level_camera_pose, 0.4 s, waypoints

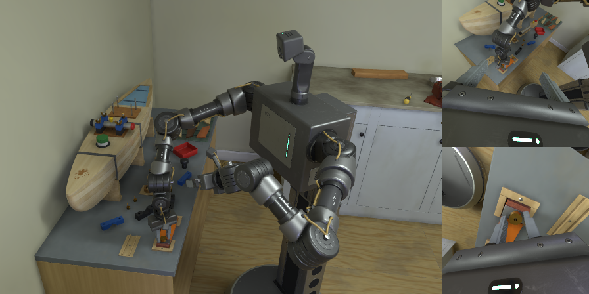R -198 1232 1272, 0 100 0, -87 0 -49, 34. L -19 786 1080, -38 57 73, 89 3 45, 110. Base. Camera 1273, 2 52 85, 100 -4 0
R451808568500600500413500451034 L495696520462557573589503545110 B500500500

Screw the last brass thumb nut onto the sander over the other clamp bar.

R450808568500600500454500411034
